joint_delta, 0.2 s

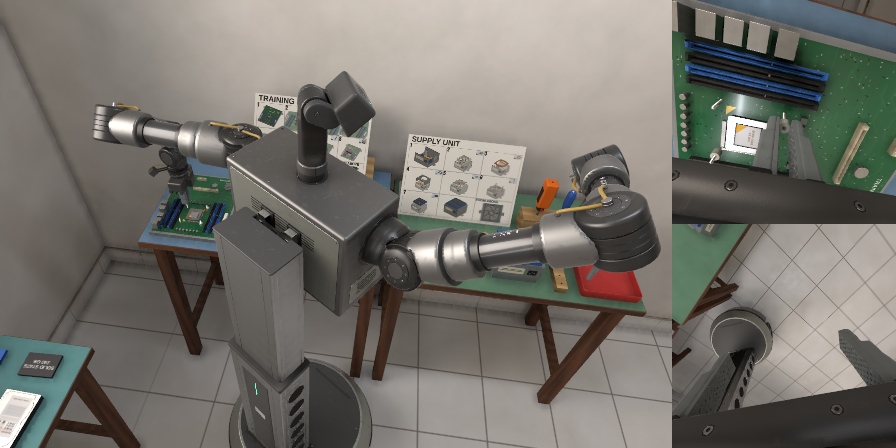R joints -15 130 15 114 -69 33 131, 400 -490 1267, 0 0 -100, 0 -100 0, 110. L joints 90 119 -129 104 -52 -9 17, 86 654 910, 0 0 -100, 82 57 0, 11. Torso joints 875. Base. Camera -523 -547 2129, 53 44 -73, 67 -74 4

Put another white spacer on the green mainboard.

L506496486495510499498497 B500500500
